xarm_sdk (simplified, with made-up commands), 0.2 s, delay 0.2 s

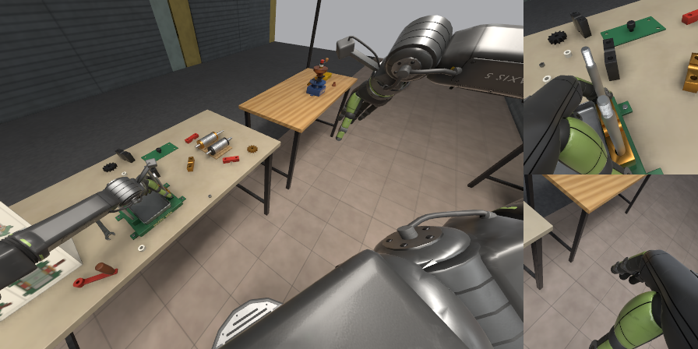R 366 -434 1155, 12 19 -98, 63 -77 -7, 96, tips 15 -12 123, 21 106 124, 4 106 125, -13 107 122, -28 104 102. L 669 114 865, 19 -40 -90, -91 -41 -1, 96, tips 15 10 123, 24 -103 125, 6 -104 125, -10 -40 66, -21 -40 59. Base. Head -28 47. Camera 93 -39 1418, 60 -32 -73, -47 -88 0
right.set_servo_cartesian([366.0, -433.6, 1155.3, -175.6, -12.0, 38.6])
right.set_gripper_position(850)
right.move_thumb(15.0, -12.1, 123.1)
right.move_index(21.1, 105.7, 124.2)
right.move_middle(3.9, 106.3, 125.3)
right.move_ring(-12.6, 106.7, 121.6)
right.move_little(-28.2, 104.4, 102.2)
left.set_servo_cartesian([669.3, 114.1, 865.0, -179.3, -26.1, -66.0])
left.set_gripper_position(850)
left.move_thumb(15.0, 10.4, 123.2)
left.move_index(23.8, -103.2, 125.2)
left.move_middle(6.0, -104.3, 125.4)
left.move_ring(-9.8, -40.0, 65.6)
left.move_little(-21.1, -39.5, 59.2)
base.move(0.0, 0.0, 0.0)
head.move(-28.0, 47.0)

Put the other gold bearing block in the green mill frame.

right.set_servo_cartesian([355.6, -439.9, 1134.4, -169.4, -16.7, 35.2])
right.move_thumb(14.9, -12.0, 123.1)
right.move_index(21.1, 105.6, 124.3)
left.set_servo_cartesian([669.6, 114.5, 865.2, -179.3, -26.1, -66.0])
left.move_index(23.1, -104.3, 124.4)
left.move_middle(5.9, -105.1, 125.2)
left.move_ring(-9.9, -40.2, 65.4)
left.move_little(-20.8, -39.5, 59.2)
